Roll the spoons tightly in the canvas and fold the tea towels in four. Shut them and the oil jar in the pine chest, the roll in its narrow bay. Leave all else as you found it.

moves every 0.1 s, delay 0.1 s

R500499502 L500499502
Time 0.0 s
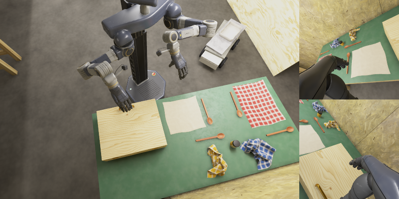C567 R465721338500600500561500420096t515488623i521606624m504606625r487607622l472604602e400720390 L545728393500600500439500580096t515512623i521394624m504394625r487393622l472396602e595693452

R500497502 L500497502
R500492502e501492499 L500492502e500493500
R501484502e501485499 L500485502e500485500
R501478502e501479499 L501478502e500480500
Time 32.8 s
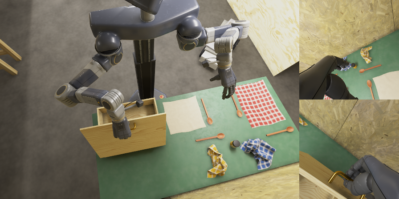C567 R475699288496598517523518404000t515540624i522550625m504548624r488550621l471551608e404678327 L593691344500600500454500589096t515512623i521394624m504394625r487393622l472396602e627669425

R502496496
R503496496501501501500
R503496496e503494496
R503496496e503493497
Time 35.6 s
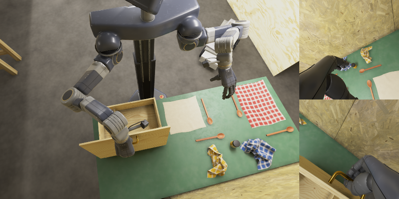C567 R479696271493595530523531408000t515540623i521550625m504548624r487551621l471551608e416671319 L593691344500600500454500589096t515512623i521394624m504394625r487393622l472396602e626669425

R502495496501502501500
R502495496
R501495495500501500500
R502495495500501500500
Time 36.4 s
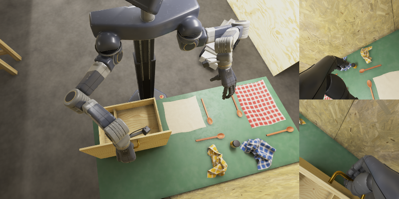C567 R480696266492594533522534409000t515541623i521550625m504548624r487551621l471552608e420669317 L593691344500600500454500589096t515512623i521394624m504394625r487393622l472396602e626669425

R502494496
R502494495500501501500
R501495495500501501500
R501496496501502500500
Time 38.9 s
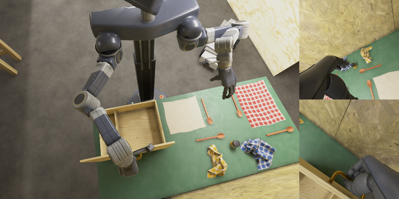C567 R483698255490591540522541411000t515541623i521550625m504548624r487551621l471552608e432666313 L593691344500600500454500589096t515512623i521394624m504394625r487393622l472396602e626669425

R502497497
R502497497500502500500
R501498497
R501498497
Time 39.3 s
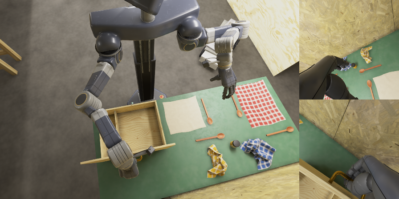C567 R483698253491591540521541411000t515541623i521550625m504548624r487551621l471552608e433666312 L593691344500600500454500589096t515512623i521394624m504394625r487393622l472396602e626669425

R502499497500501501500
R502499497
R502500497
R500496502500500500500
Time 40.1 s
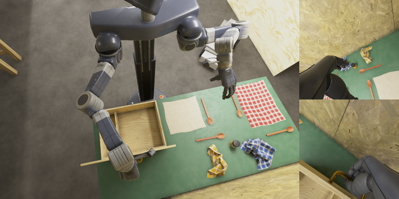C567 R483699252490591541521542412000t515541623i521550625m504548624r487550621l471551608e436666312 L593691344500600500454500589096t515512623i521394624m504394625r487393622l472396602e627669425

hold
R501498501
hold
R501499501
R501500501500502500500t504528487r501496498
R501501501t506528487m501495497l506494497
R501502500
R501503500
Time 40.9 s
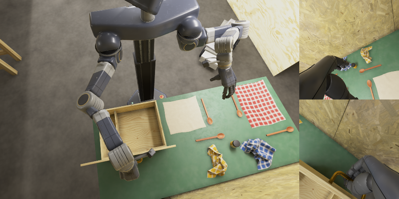C567 R484699251490591541521542412000t515541624i521550625m504548623r488550621l472552608e436666312 L593691344500600500454500589096t515512623i521394624m504394625r487393622l472396602e627669425

Rt505529486i498483492r500497499l504496498
hold
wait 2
R501502501
R501503500l503497498
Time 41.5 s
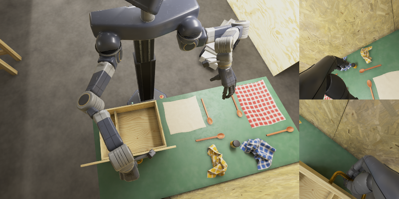C567 R484699251490591541521542411000t515540624i521549625m505547623r487550621l473552608e437666312 L593691344500600500454500589096t515512623i521394624m504394625r487393622l472396602e627669425

R501503499
R501503498
R502503498
R501503498r501497499l502498499
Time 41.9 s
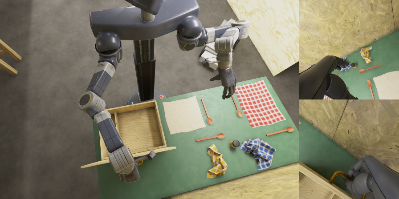C567 R484700249491591541521542411000t515541624i521549625m505547623r487549621l473552607e438666311 L593691344500600500454500589096t515512623i521394624m504394625r487393622l472396602e627669425

R501503498501501500500
R501503498
R501503498501500501500
R501503498
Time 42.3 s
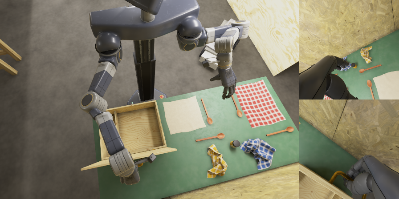C567 R484700247491591541520542412000t515541624i521549625m505547623r488549621l472553607e442665311 L593691344500600500454500589096t515512623i521394624m504394625r487393622l472396602e627669425

R501503498
R501503499
R501503499501501500500
R501503498
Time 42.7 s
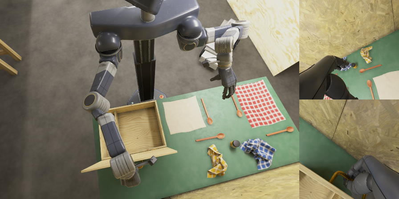C567 R485701246490590542520543412000t515541624i521549625m505547623r488549621l472553607e443664311 L593691344500600500454500589096t515512623i521394624m504394625r487393622l472396602e627669425

R501504498
R501504499
R501503499
R501503498501500500500l502497499
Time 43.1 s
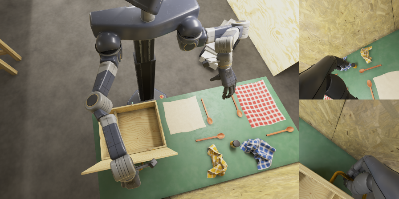C567 R485702244490590542520543412000t515541624i521549625m505547623r488549621l472553607e447664310 L593691344500600500454500589096t515512623i521394624m504394625r487393622l472396602e627669425

R501504498
R501504499i498482491
R501503499501501501500
R501503499
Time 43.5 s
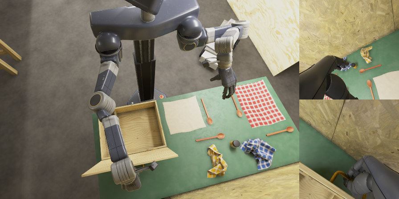C567 R486702242490590543521544412000t515541623i521549625m505547623r488549621l472553607e450663310 L593691344500600500454500589096t515512623i521394624m504394625r487393622l472396602e627669425

R501503500
hold
hold
R500502503
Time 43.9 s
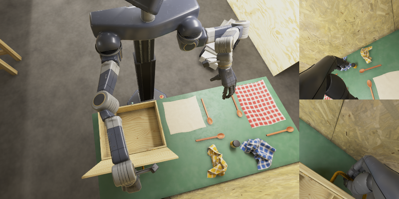C567 R486703241490590543520545413000t515541623i521549625m505547623r488549621l472553607e454662311 L593691344500600500454500589096t515512623i521394624m504394625r487393622l472396602e627669425

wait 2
R500502504l502497499 B501500500
R500502507 B503500500
R499502510 B506500500
R499502512 B510499500
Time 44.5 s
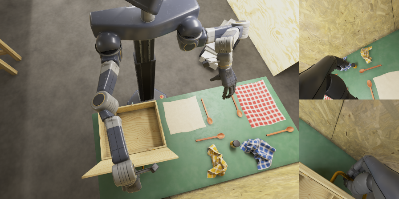C567 R486703241490590543520544413000t515541623i521549625m505547623r488549621l472553608e451663309 L593691343500600500454500589096t515512623i521394624m504394625r487393622l472396602e627669424

R499503513 B512499500
R499503514 B513499499
R498502515 B513499499
R498502516 B513499500
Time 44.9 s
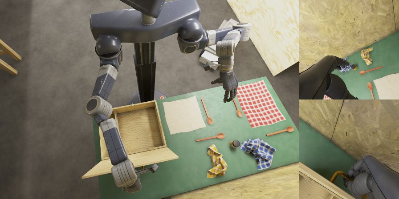C567 R486703240490590543520544413000t515541623i521549625m505547623r488549621l472553608e445665305 L594691338500600500454500589096t515512623i521394624m504394625r487393622l472396602e627669420

R497501515 B511500500
R498501512e492502501 B508500499
R499501509e496499500 B505500499
hold
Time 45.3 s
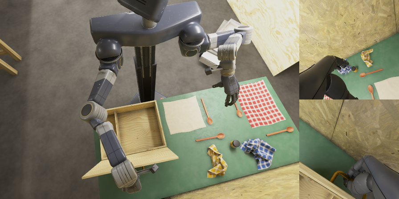C567 R486703240490590543520544413000t515541623i521549625m505547623r488549621l472553608e440667301 L595691333500600500454500589096t515512623i521394624m504394625r487393622l472396602e628669415

hold
hold
hold
hold
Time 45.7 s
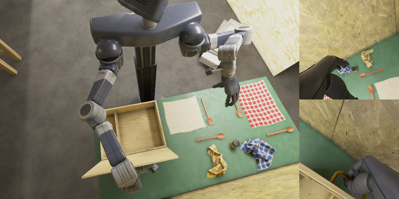C567 R486703241490590543520545413000t515541623i521549625m505547623r488549621l472553608e440667301 L595691333500600500454500589096t515512623i521394624m504394625r487393622l472396602e628669414

R500496500500500500500
R500496500
R500497499
R500497499
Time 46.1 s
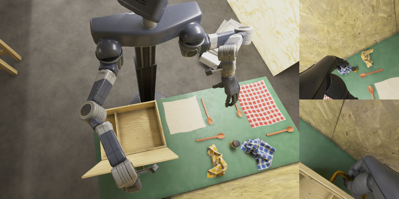C567 R486703240489589544520545413000t516541624i521550625m505547623r488549621l472553608e440667301 L595691333500600500454500589096t515512623i521394624m504394625r487393622l472396602e628669414

R500498498500501500500
R500498497l501497500
R500498497t504529486
R500499497501500501500
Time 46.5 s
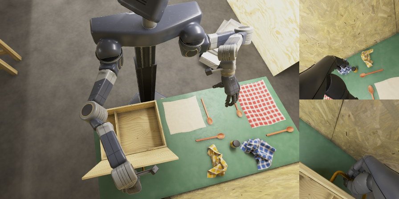C567 R486703239490589544520545413000t516541624i521550625m505547623r488549621l472553608e442666301 L595691333500600500454500589096t515512623i521394624m504394625r487393622l472396602e628669414

R500499497l502496499
R500499497
R499496502
hold
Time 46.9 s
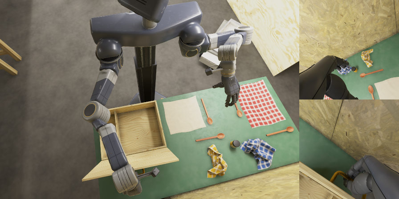C567 R486703238489588545520547414000t515541624i521549625m505547623r488549621l472553608e445666300 L595691333500600500454500589096t515512623i521394624m504394625r487393622l472396602e628669414

hold
hold
hold
hold
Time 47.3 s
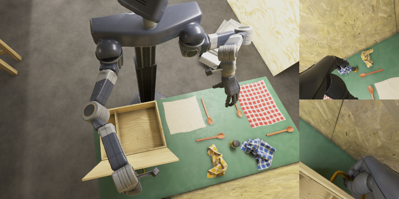C567 R486703238489589545520547414000t516541624i521550625m505547623r488549621l472553609e444666300 L595691333500600500454500589096t515512623i521394624m504394625r487393622l472396602e628669414

hold
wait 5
R499498502
R499499502
R499503503t503522490i498486494r500498499
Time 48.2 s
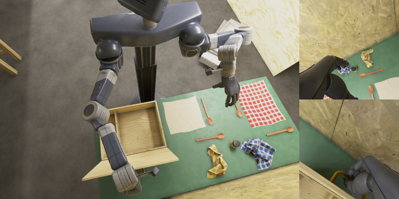C567 R486703239489589545520546414000t516541624i521549625m505547623r488549621l472553609e443666300 L595691333500600500454500589096t515512623i521394624m504394625r487393622l472396602e628669414

R499504503t501508497i499495498m500499499r500499500l501499500
Rt500499500i499501500m500501500r500501500l500501500
R500503502t499498500i496503500m500503500r500503500l499503500
R500503501t500497500i499504500m500504500r500505500
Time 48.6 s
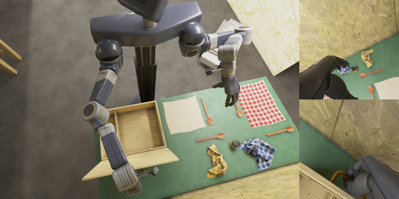C567 R486704239489589545520546414000t516539624i522551625m505548623r488549621l472554609e443667300 L595691333500600500454500589096t515512623i521394624m504394625r487393622l472396602e628669414

R500501500t500496500i500504500m500505501r500506500l499504500
R499500500t500492500i500511500m500512502r500510500l501509500
R499500500m499511502r500511501l500509500
Rm499509501l501507500
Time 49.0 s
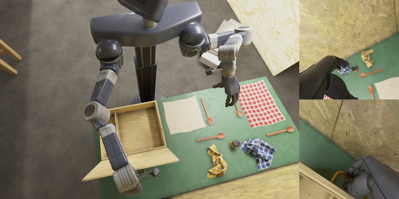C567 R486705238489589545519546414008t516534624i521558625m505556624r488558621l472561609e444667300 L595691333500600500454500589096t515512623i521394624m504394625r487393622l472396602e628669414

Rt500498501m499504501
Rt500498501
hold
Rm500501500
hold
Rt499500500
hold
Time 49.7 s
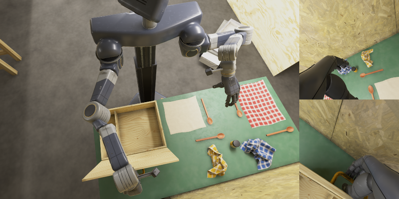C567 R486705238489589545519546414017t515531625i521563625m504563625r488564622l473565609e444667300 L595691333500600500454500589096t515512623i521394624m504394625r487393622l472396602e628669414

hold
R498499502
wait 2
R499500502
hold
R499500501
R500500500501500500500t500499499
R500501498
R500501498t501500500
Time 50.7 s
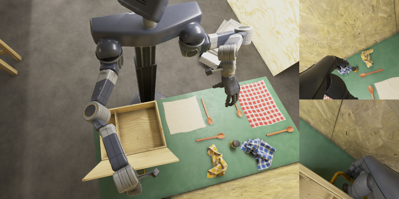C567 R487705238489588546520547414017t515530624i521563625m504563625r488564622l473565609e446667300 L595691333500600500454500589096t515512623i521394624m504394625r487393622l472396602e628669414

R499501498501500500500
R500501498
R500502498501500500500
R499502498
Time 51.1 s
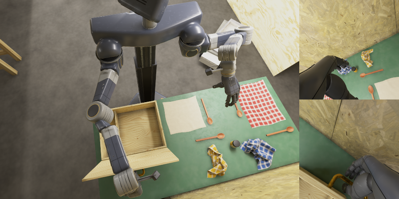C567 R487706236489587547519549415018t515530624i521563625m504563625r488564622l473565609e449666300 L595691333500600500454500589096t515512623i521394624m504394625r487393622l472396602e628669414

R499501497501500500500t500501500
R499502497
R499500502t499504499
Rt499506499
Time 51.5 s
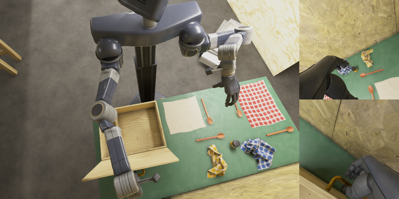C567 R487706235489587548519550415022t515526625i521563625m504563625r488564622l472565609e452665300 L595691334500600500454500589096t515512623i521394624m504394625r487393622l472396602e628669414

Rt499506499
Rt499505499
Rt500506499
Rt500506499
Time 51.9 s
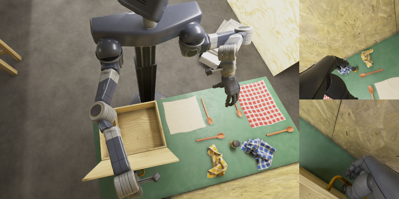C567 R487706236489587548519550415020t515528625i521563625m504563625r488564622l472565609e451665300 L595691333500600500454500589096t515512623i521394624m504394625r487393622l472396602e628669414

Rt500504499i500503500m500502500r500502500l500502500
R499498501
R498496502t500503499
R498493503499501499500
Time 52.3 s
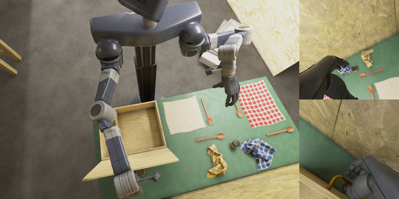C567 R487706236489587548519550415020t515529624i521565625m504565625r488565622l473567609e451665300 L595691333500600500454500589096t515512623i521394624m504394625r487393622l472396602e628669414

R499490503
R499489502499500500500t500501499
R499489502498500500500
R499489502497500499500
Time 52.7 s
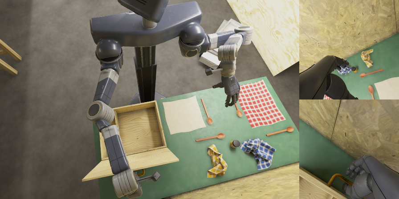C567 R487702236489588547519548414020t515530624i521566625m504565625r488566622l473567609e449664300 L595691333500600500454500589096t515512623i521394624m504394625r487393622l472396602e628669414

R499490501t500499500
R499490500498499499500t500498501
R499490500497499500500t500497501
R499490500496500500500t500498501
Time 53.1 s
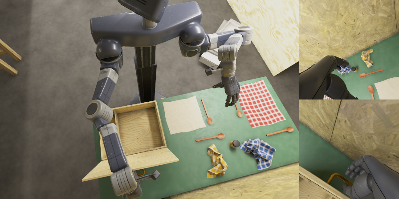C567 R487697235490590543520544413021t515529624i521566625m504565625r488566622l473567609e448662300 L595691333500600500454500589096t515512623i521394624m504394625r487393622l472396602e628669414

R499490500497500499500
R499489500497500499500
R499490500497500499500
R499490500497500499500
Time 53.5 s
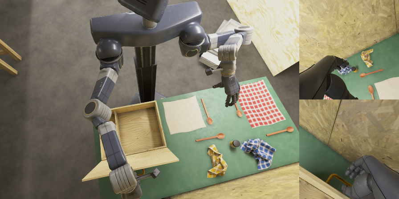C567 R487694235491592539521540411022t515528624i521566625m504565625r488566622l473567609e446661301 L595691333500600500454500589096t515512623i521394624m504394625r487393622l472396602e628669414

R499490501497500499500
R499490501496500499500
R499490502496500499500
R499489502497500499500
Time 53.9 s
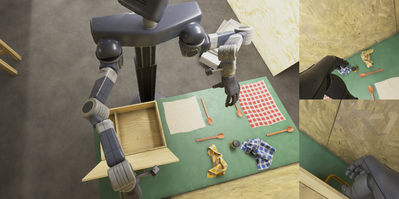C567 R487689234492594534521534409022t515528624i521566625m504565625r488566622l473567609e444660301 L595691333500600500454500589096t515512623i521394624m504394625r487393622l472396602e628669414

R499489503497499499500
R498490503496500499500
R498490503496500499500
R499490503496500499500e492495503
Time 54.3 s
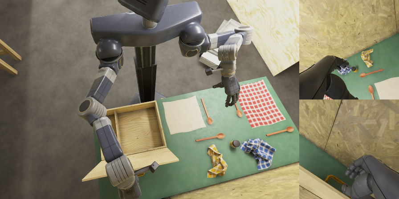C567 R487685235493596528522529407022t515528624i521566625m504565625r488566622l473567609e441659302 L595691333500600500454500589096t515512623i521394624m504394625r487393622l472396602e628669414

R499490503496500499500e495495501
R498492503e498498501
R499494503498500499500e498499500
hold
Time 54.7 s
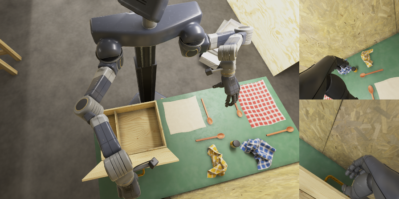C567 R487682235494597525522525406022t515528624i521566625m504565625r488566622l473567609e439658302 L595691333500600500454500589096t515512623i521394624m504394625r487393622l472396602e628669414

hold
hold
hold
R498498510499499500500t500495500i500505500m500505500r500506500l500506500 L500499499500501500500t500495501i500504501m500505500r500505500l500503502
R498497519497498500500t500491500i500509500m500509500r500509500l500510500 L501500496t500489501i500512501m500512500r500512500l500509505
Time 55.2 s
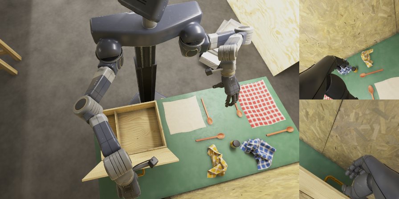C567 R487681235495597524522524406022t515528624i521566625m504565625r488566622l473567609e438658302 L595691333500600500454500589096t515512623i521394624m504394625r487393622l472396602e628669414

R498496529495497499500 L502500493500502500500t500489501i500513501m500512500r500512500
R498496537494496498500 L503500491500503500500t500487500i500512500m500512500r500512500l501509504
R498496540494495498500e469509511 L504501490500503500500t500488500i500511500m500512500r500512500l501510503
R500498539495495498500 L504501489499503499500t500488500i500511500m500512500r500512500l501510502
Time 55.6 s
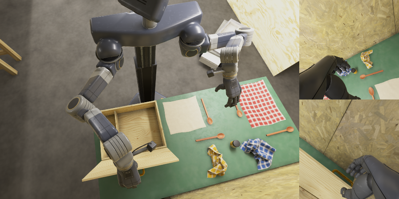C567 R487680248495599515528516405039t515520624i521574625m504574625r488574622l473577609e424663306 L597691329500600501458499591073t515497624i521410626m504409625r488408622l472406608e629670412

R504501537496493498500 L504500489499503499500t500487500i500511500m500512500r500512500l500512501
R508505536497489498500 L504500489500503500500t500499500i500502500m500504500r500506500l500506500
R510508535498487499500 L504501488500503500500t500487499i500506500m500503500r500505500l500505500
R512510534499486499500 L504501489500503500500t500499500i500504500m500503500r500503500
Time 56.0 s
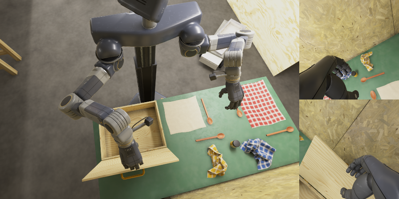C567 R489681264496600508540509409040t515519624i521575625m504574625r488575622l473577609e417668309 L599692324500600500462500592052t515487624i521420626m504420625r488421622l473419609e630671408

R513511534500486498500e496512503 L504501490500503500500t500497500i500505500m500505500r500504500l500504500e501500495
R514512535499486498500e496511503 L504500489499503500500t500493499i500505499m500503499
R514512535499486499500 L504500489499503500500t502474494i500514497m500507498
R514512534499485499500 L504500490500503500500t500496500i500503500m500502500
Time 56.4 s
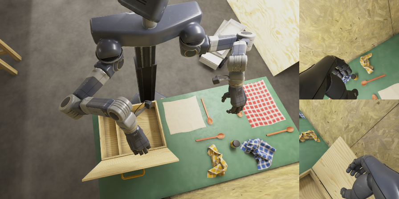C567 R494686276497600506556507418040t515519624i521575625m504574625r488575622l473577609e415672310 L601692319500600500466500594042t515481624i521425625m504424625r488424622l473423609e630671406

R514512533499485499500 L504501490500504500500t500507501i500496501m500500501
R514512533499486498500 L504501489
R514512534499486498500 L504501489499503500500
R514512534499486499500e503511499 L503500489499504500500
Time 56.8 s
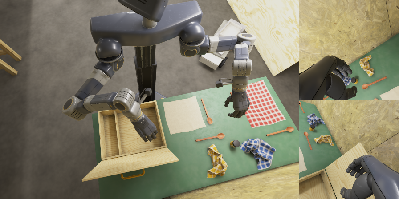C567 R502692292498600503575503434040t515519624i521575625m504574625r488575622l473577609e416680310 L603693313500600500471500596038t515479624i521426626m504426625r488425622l473423609e630673402

R514512534499486499500e503508499 L503500490500503500500
R513511533499486498500e506511499 L504500490500503499500
R510509527499489499500e507510498 L503500491
R507507520500492499500e505507499 L501500494500501500500
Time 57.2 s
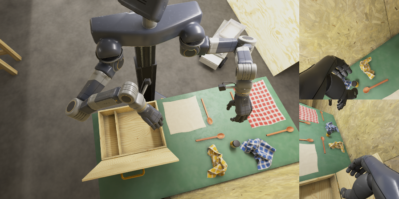C567 R507696305499600501586501449040t515519624i521575625m504574625r488575622l473577609e417683310 L605693309500600500475500597040t515480624i521426626m504426625r488425622l473423609e630673400

R503503511 L501499498500501500500
R500501504
R499500501500500500500
hold
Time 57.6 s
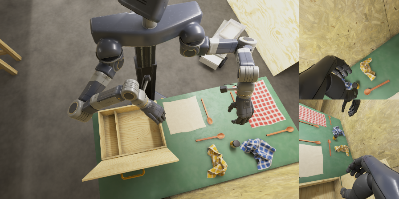C567 R509698310500600500589500455040t515519624i521575625m504574625r488575622l473577609e418685310 L606694307500600500477500597040t515480624i521426626m504426625r488425622l473423609e630673398

hold
hold
R499499500
hold
hold
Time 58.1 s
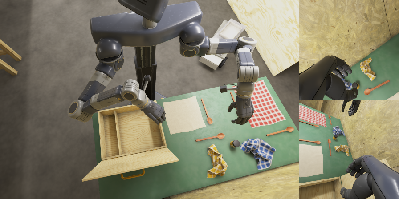C567 R509698310500600501589501455040t515519624i521575625m504574625r488575622l473577609e418685310 L606694307500600500477500597040t515480624i521426626m504426625r488425622l473423609e630673398

R499500501
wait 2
B500502500
B499506500
B498513500
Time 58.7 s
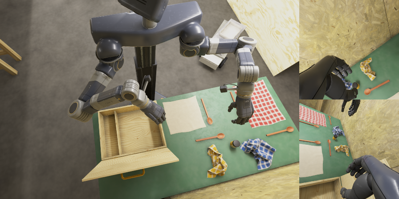C567 R510699310500600501589500455040t515519624i521575625m504574625r488575622l473577609e419685310 L606693307500600500477500597040t515480624i521426626m504426625r488425622l473423609e631673399

B497521501
L503500503 B496528501
B496534501
B495539501
